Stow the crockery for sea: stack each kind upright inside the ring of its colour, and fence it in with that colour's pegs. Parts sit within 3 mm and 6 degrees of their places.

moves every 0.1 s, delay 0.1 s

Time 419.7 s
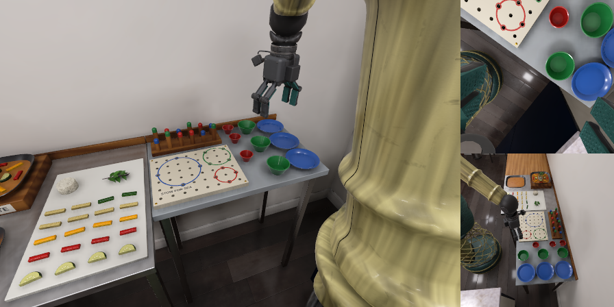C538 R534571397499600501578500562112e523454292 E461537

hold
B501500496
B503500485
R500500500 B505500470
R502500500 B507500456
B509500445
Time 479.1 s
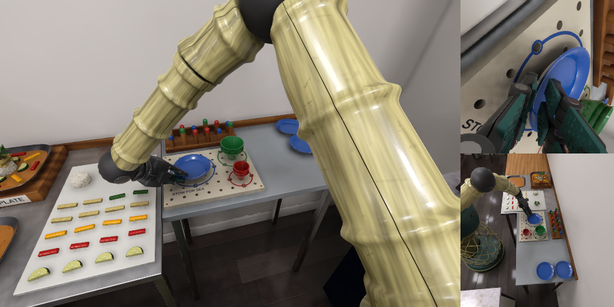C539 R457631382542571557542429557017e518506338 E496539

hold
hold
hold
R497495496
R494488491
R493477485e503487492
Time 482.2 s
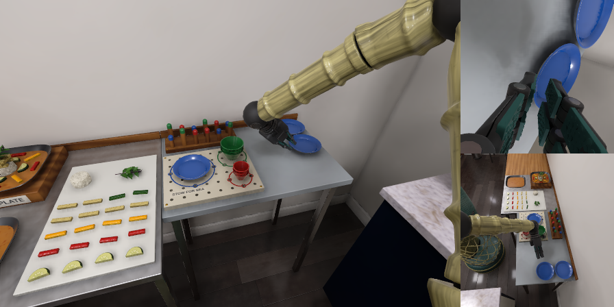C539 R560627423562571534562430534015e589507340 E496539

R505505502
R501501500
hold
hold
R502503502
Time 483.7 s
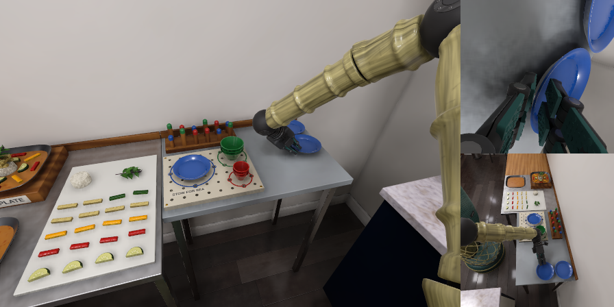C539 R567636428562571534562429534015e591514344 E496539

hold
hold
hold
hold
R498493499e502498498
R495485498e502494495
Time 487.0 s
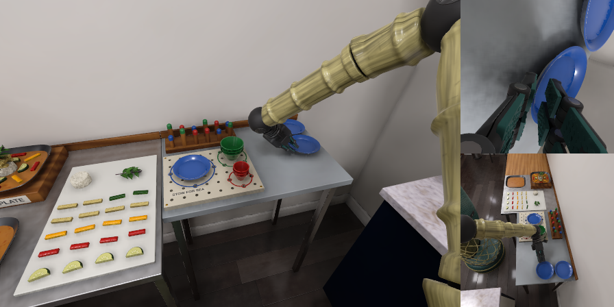C539 R563634426562571533563430534014e589512343 E496539

R505505503
R503503501
R501501500
hold
R500499500500500500486
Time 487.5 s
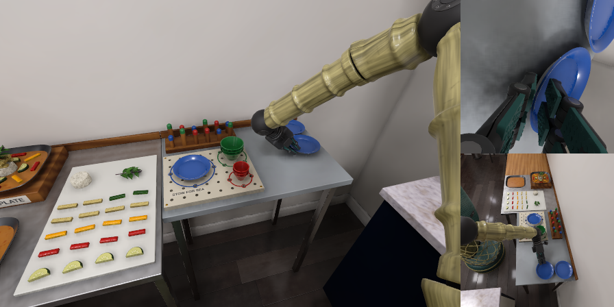C539 R566636427562571534563430534014e590513344 E496539

Re502502500
hold
hold
R499500500
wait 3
R499493499500499500500
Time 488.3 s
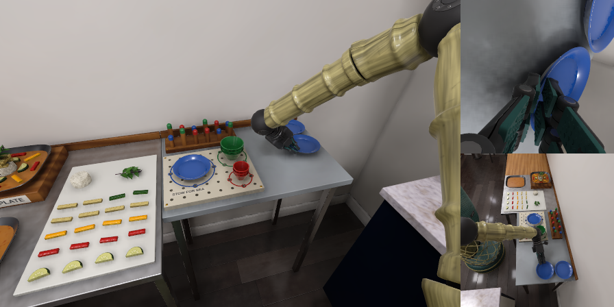C539 R566636427562571534563429533006e590513344 E496539

R496485498
R486474494500498500500e500485491
R474467489499497500500e496481489
R464468485499495500500e489480489
R457473482499495500500e484481490
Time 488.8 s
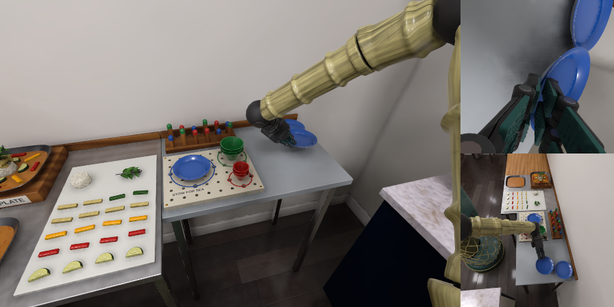C539 R558625424560572535562430537006e590508340 E496539

R454478481499495501500e481483493
R452481480499495501500e480485495
R452483480499494501500e478487496
R451485479499494501500e477489496
R451487480499495501500e476490497
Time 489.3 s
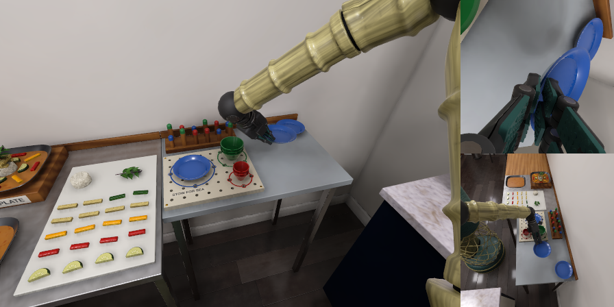C539 R533614414554574540559432544006e580499337 E496539

R451489479499495501500e474492498
R450489480499494501500e474492497
R451490479499494501500e473493497
R451490479500495501500e472494498
R450492479500495501500e471496498
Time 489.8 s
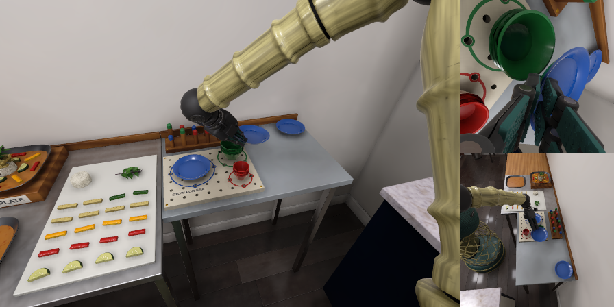C539 R509609404549576544556434551006e567494335 E496539

R450494480499494501500e471497499
R450496479499494501500e470498499
R450498479499495501500e468500499
R450502479499495501500e467503500
R451507479499494502500e467505501
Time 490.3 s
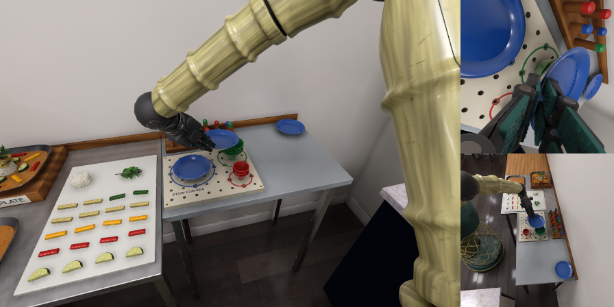C539 R479606391543577547551437558006e550493335 E496539

R453514480499494502500e466508503
R462524483499496501500e467514506
R472531488500497501500e471517508
R485528494500497501500e481515508
R495519497e491510506
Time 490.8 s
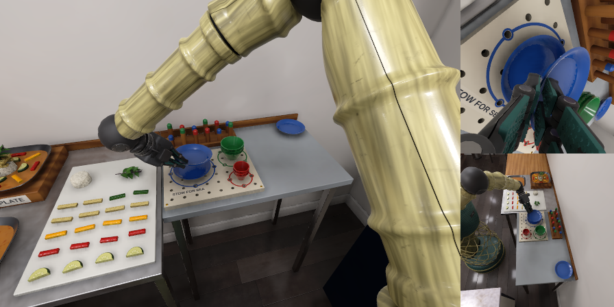C539 R459616383537579549548439563006e533499337 E496539

R500509499
hold
hold
hold
R500504500
R500509500500500499500
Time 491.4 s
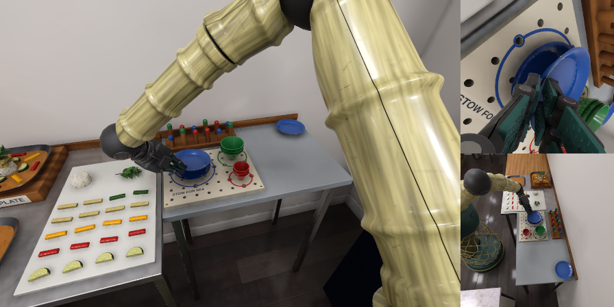C539 R458621382536579549547439564006e530502339 E496539

R499510500
R499507500
R500503500
hold
hold
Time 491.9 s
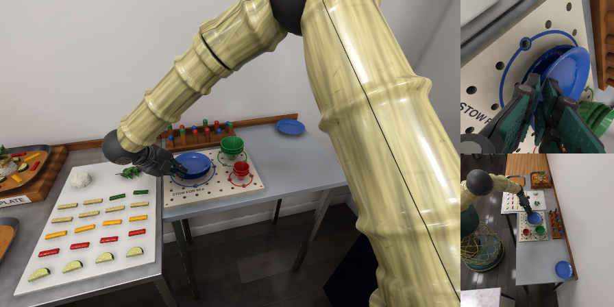C539 R458626383537579549547439564006e528504340 E496539

hold
R500500499500500500523
hold
hold
hold
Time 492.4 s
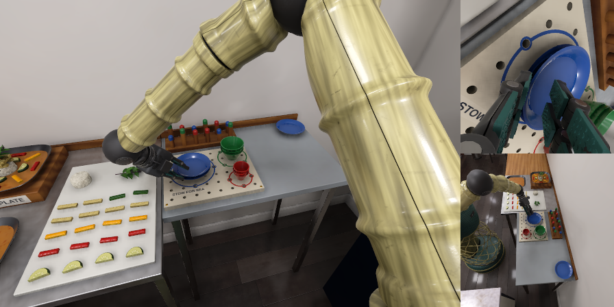C539 R458626383536579549547439564030e528504340 E496539

hold
hold
R498494497
R496487494e501494496
R497476493e506489493
R503470497500501500500e512485491
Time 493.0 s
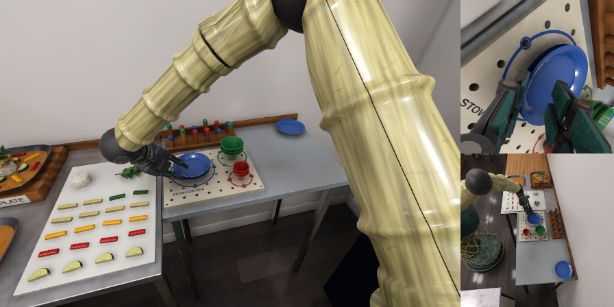C539 R457623381536579549547439564030e528502339 E496539

R518471511501503499500e520486493
R532476525501505499484e527490498
R539484533501506499500e529495501
R541489536501506498500e528498503
R540491536501506498500e525501504
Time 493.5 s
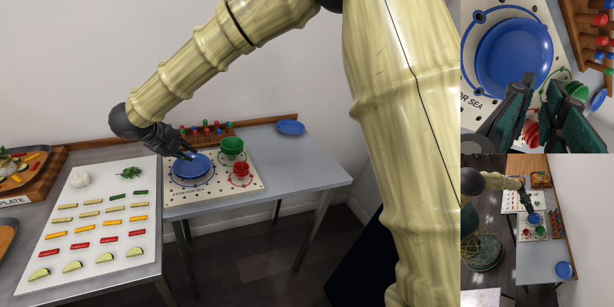C539 R468610389540578548550438560013e540496336 E496539

R540493537501506498500e524502504
R541495537502506499500e523503504
R541496537502506499500e522504505
R540497537502506498500e520506505
R540498536501506498500e518508506
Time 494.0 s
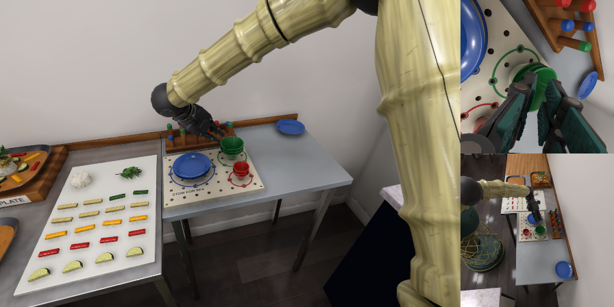C539 R488607407547576544555436554014e554498339 E496539

R540501536501506498500e517509506
R542502536502505498500e516509507
R541505535502505498500e515511508
R541507534502506499500e515513509
R541511534502506499500e513516510
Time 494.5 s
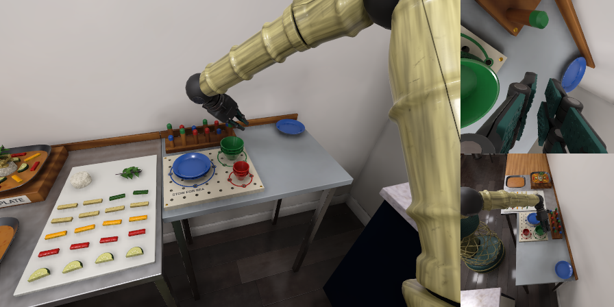C539 R513607429554574540558433545014e563503342 E496539

R541513533502505498500e512517510
R541517531501504498500e512519511
R540520530501504499500e512520511
R539524529502503499500e512522512
R539527527502503499500e511523512
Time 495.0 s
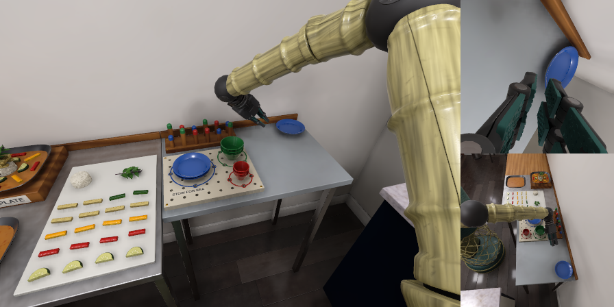C539 R536615446560572536561431538014e570513348 E496539

R535529523501502500500e510524512
R531529519501502500500e508522510
R522523513e505518508
R513515508501501499500e503512505
R505506503
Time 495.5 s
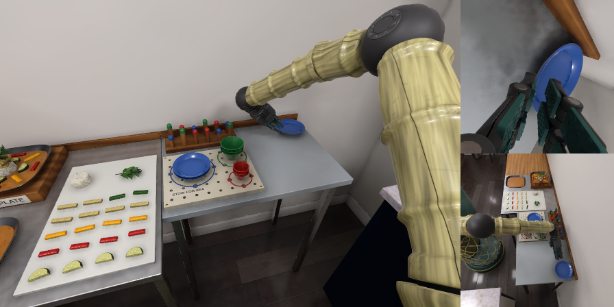C539 R554629458562571534562430534014e575525354 E496539

R500502500500500500500
hold
hold
hold
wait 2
R499498499
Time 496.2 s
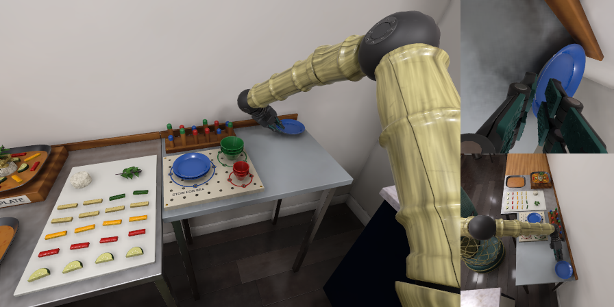C539 R555631459562571534562429534014e575527355 E496539

hold
hold
hold
R502504503
R504507505
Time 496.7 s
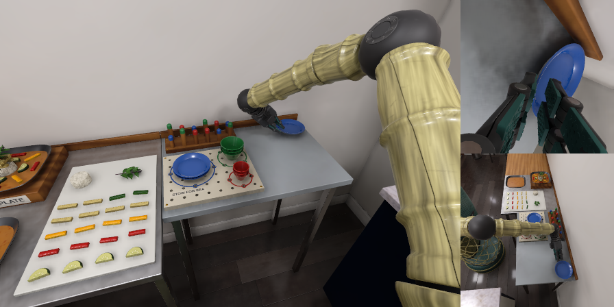C539 R555631459562571534562429534014e575526355 E496539

R505508506
R506508505
R506508504
R506507503
hold
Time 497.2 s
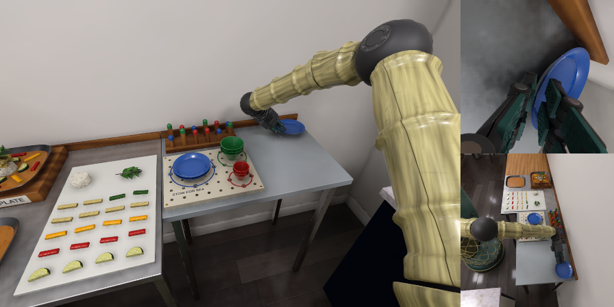C539 R558636462562571534562429534014e575530356 E496539

hold
R500499500500500500486
hold
hold
hold
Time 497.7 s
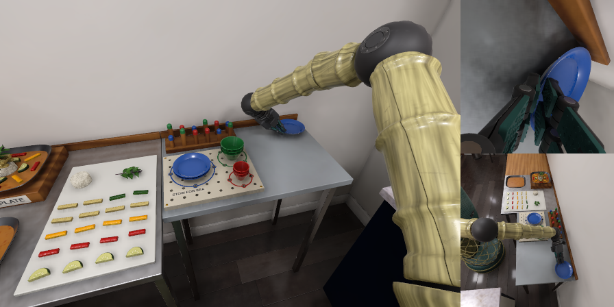C539 R559636462562571534562429534007e576530357 E496539

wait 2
R499493499
R497485498500499500500e504492496
R491472493500498500500e504482491
R483464486500498500500e501475488
R473463479500497500500e498471486
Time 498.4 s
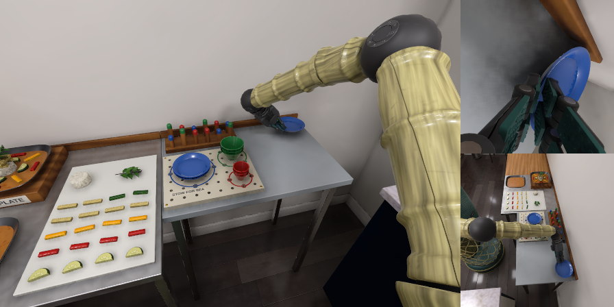C539 R557630461561571535562430535006e577526354 E496539

R466468474499496500500e495472486
R462475470499495501500e493474486
R460481469499495501500e491477487
R459485467499495501500e489480489
R458487467498495501500e487481490
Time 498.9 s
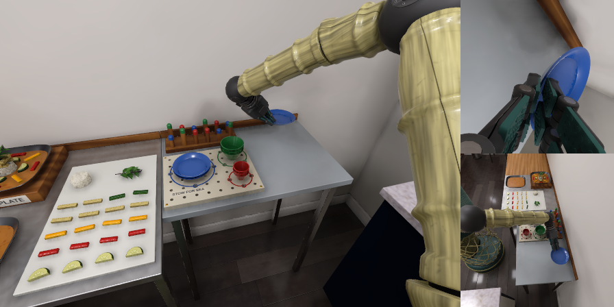C539 R540615447557572539560431540006e575512347 E496539

R458489467498495501500e486484492
R458491467499495501500e484486492
R458493466499495500500e482487493
R457494466499495501500e482488493
R457495466499495501500e481489494
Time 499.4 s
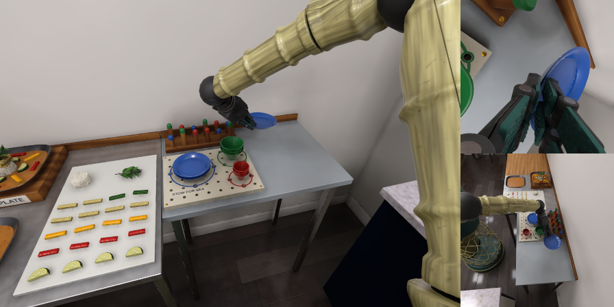C539 R517609429552574542557433548006e567503342 E496539

R457496466499496501500e480491494
R457496466499496501500e478492494
R457497466499495501500e478493494
R457498467499495501500e477493495
R458499467499495501500e476494495
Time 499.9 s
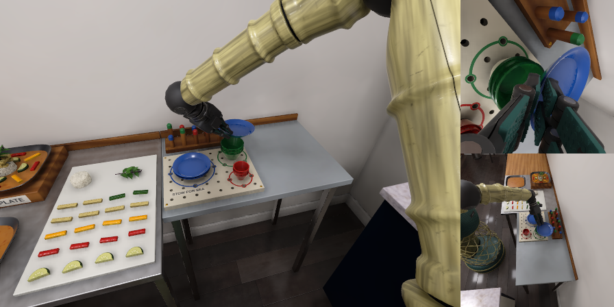C539 R496607413547576545554435553006e556498338 E496539

R457501467499495501500e474496495
R457503466499495501500e473498496
R458506466499495501500e472500497
R460510468499495501500e471502498
R464517471499495501500e471506500
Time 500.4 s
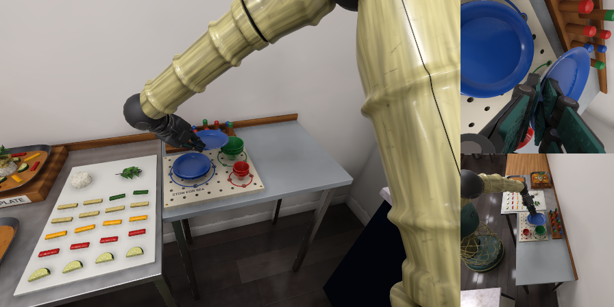C539 R471609393541578548550437560006e542496336 E496539

R470522476500496501500e473510502
R482522485500498501500
R493517494
R499508499500499500500
R500502500
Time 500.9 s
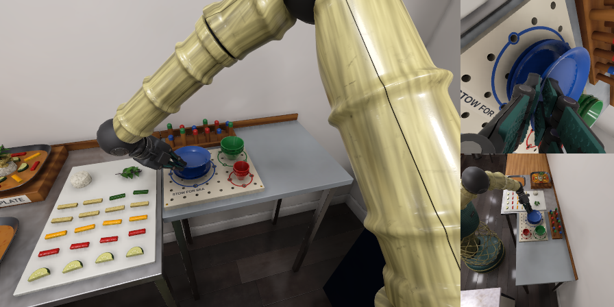C539 R458619382537579549547438563006e530500337 E496539

hold
hold
R500504500
R500509500501500500500
R500510499
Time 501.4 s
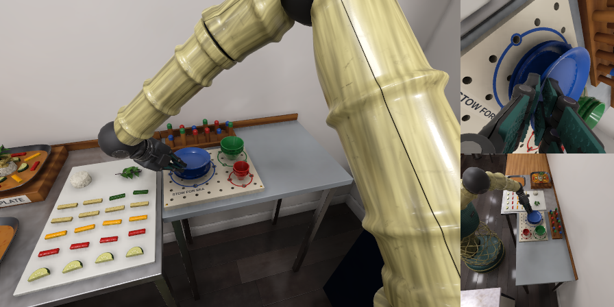C539 R458620383536579550547438564006e530501338 E496539

R499507499
hold
R500500500
hold
hold
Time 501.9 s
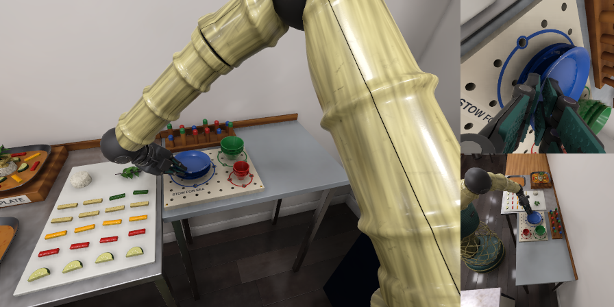C539 R458623382536579550547438563006e528502338 E496539

hold
R500500500500500500523
hold
hold
hold
hold
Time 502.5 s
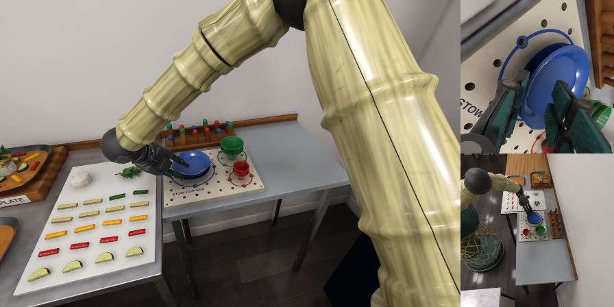C539 R458623382536579550547438563030e528502338 E496539

hold
hold
hold
R501500500
Re502502503
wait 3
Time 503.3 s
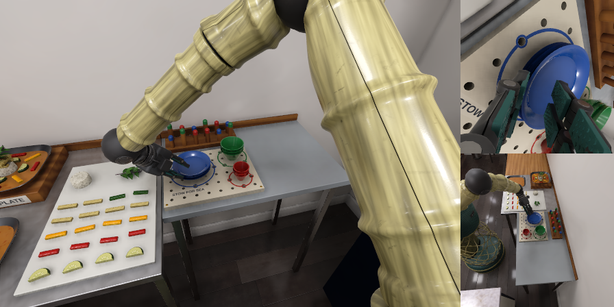C539 R458624383536579550547438563030e529503339 E496539

R497495496
R494488493
R489476489e499489490
R484468489500501501500e500488489
R483471502497503503500e504495497
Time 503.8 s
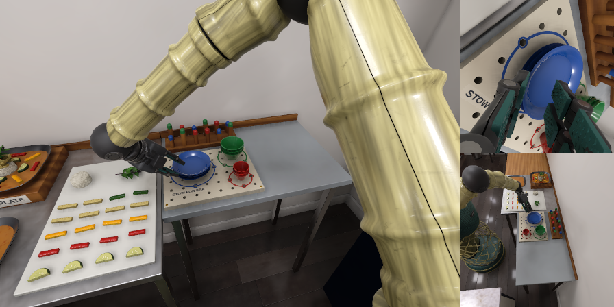C539 R455618380536579550547438563030e528500336 E496539

R484480519494505506500e509506508
R488492534492508509500e514518518
R491500542491509511503e516526524
R493503545490509512500e517530525
R493503545490509512500e514532525
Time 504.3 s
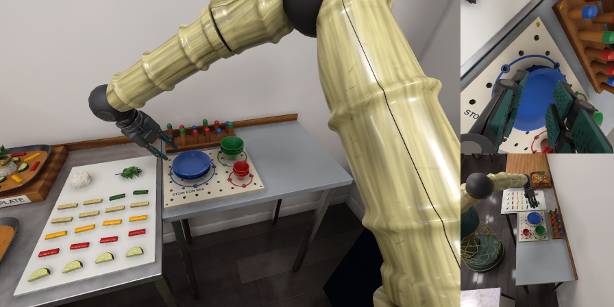C539 R447609393529589535563455563033e533505341 E496539

R493504545490510512500e512535524
R493504545490510512500e508535522
R493505544490509512500e504537520
R493505544490509512500e501537518
R494507541491509511500e497538517
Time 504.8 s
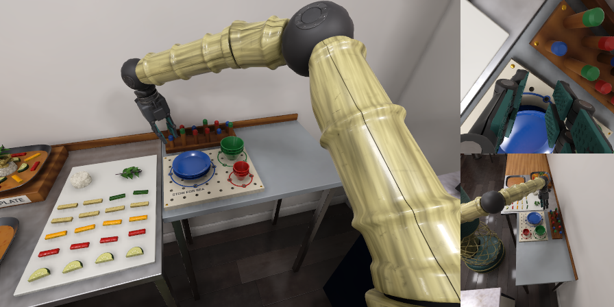C539 R444611417513598512581483557033e538523354 E496539

R494509537492509510500e495536514
R496511525495506507500
R498510514498503504500
R498506504499501502500
hold
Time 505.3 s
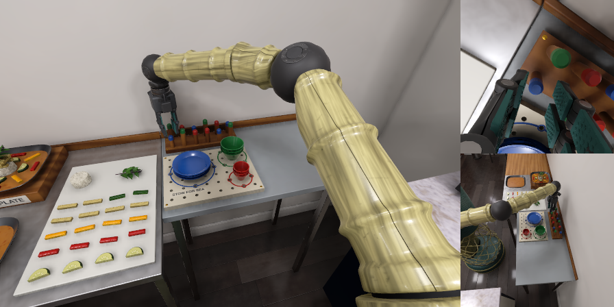C539 R442616432500600500588500548033e536539360 E496539

hold
hold
R500505499
R500511499
R500514499
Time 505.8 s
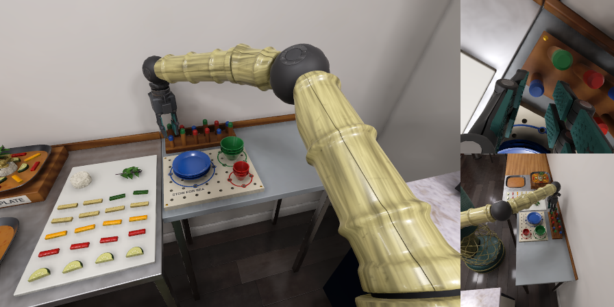C539 R441617432500600500588500548033e536540360 E496539

R499512500
R499506500
hold
hold
R501500499
R501500499500500500467
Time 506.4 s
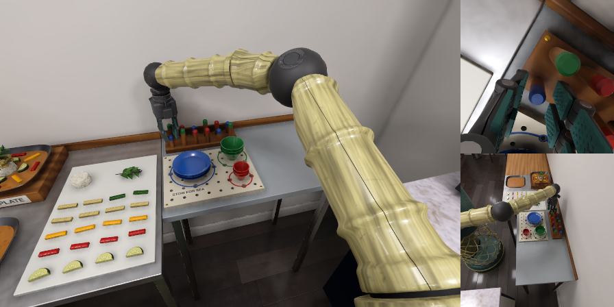C539 R441622431500600500588500548033e536542361 E496539

hold
hold
hold
hold
hold
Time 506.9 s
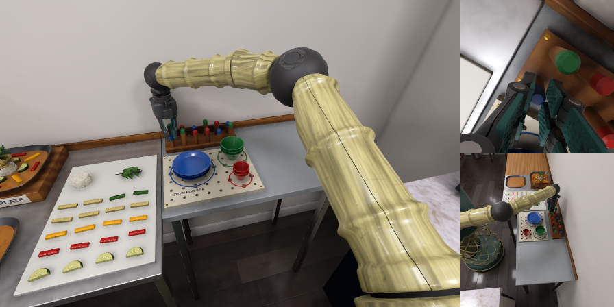C539 R442622431500600500588500548016e536542361 E496539

R500493500
R500484499e503494498
R503471495e508486496
R507462488500501500500e514476493
R514462476500503500500e525468491
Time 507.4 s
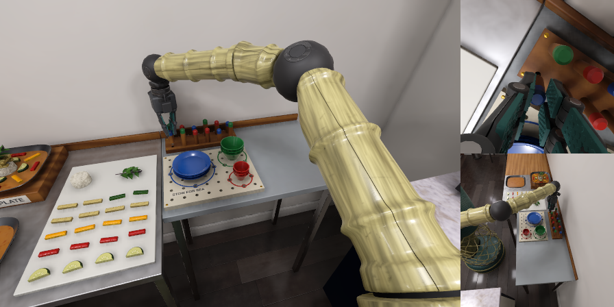C539 R443613430500600500588500548016e537539360 E496539

R519468464500505500500e534465489
R523475458500506500500e539467488
R525481455499506500500e539470487
R525484454498505500500e538472486
R525484454498505500500e536473484
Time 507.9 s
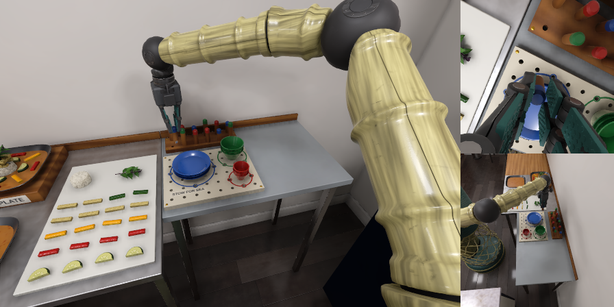C539 R453599409500600501592500539016e555520353 E496539

R525484454499506500500e534474483
R525485454499506499500e533476482
R525492454499506499500e531480483
R523503457499505500500e528486485
R519522465499504500500e520496493
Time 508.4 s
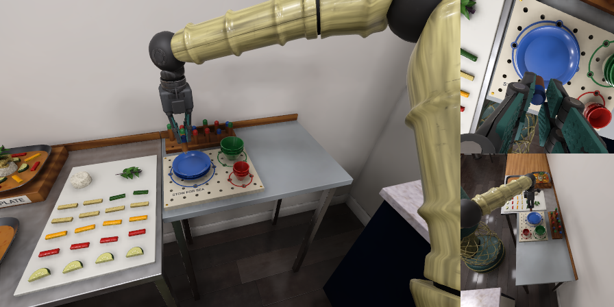C539 R465592387500600501595500530016e574507344 E496539

R514539475499504500500e511505501
R508548486499503500500e502512508
R503546493499502500500e496515511
R501534496e495512509
R500521498500501500500e496508506
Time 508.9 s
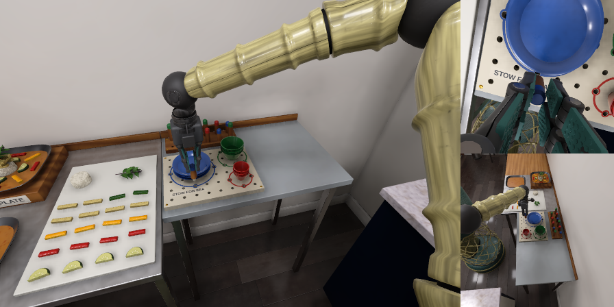C539 R472613375500600500597500524016e579509344 E496539

R500509499
hold
hold
hold
R500500500498500499500
R500500500497500497500
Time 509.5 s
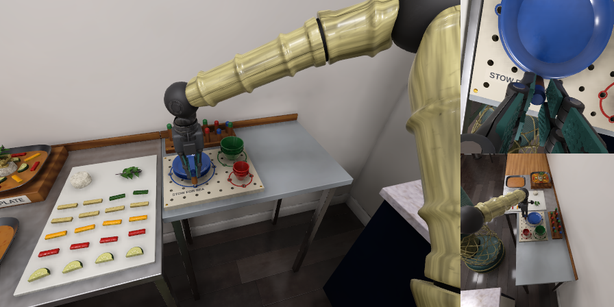C539 R472617375500600500597500524016e578511346 E496539

R500500500496500497500
R499500500496500497500
R500500499
hold
hold
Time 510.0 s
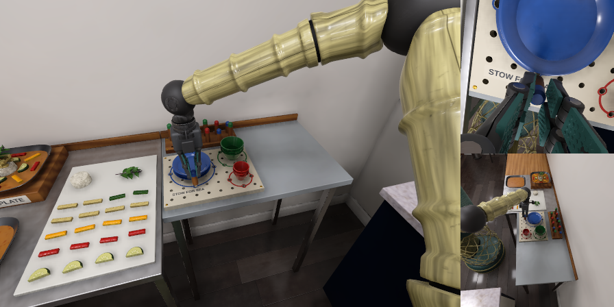C539 R472617375504600494597497524016e575513347 E496539

R500499500
hold
R499499502
R499498503
R499497503
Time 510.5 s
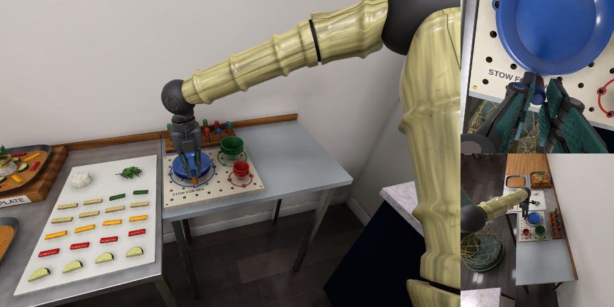C539 R472617375504600494597497524016e575512347 E496539

R499498502
R499501501
R499504500
R499505500
R500505500
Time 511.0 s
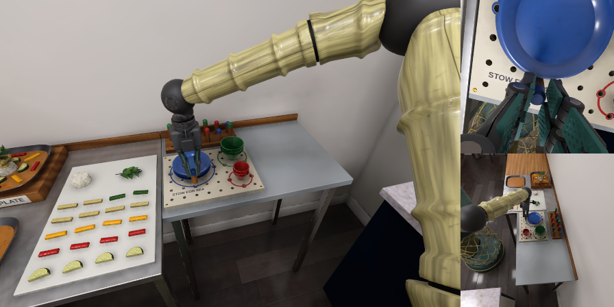C539 R472617376504600494597497524016e575513348 E496539

R500505500
R500506500e500505503
R500506500
R501507499
R501508499
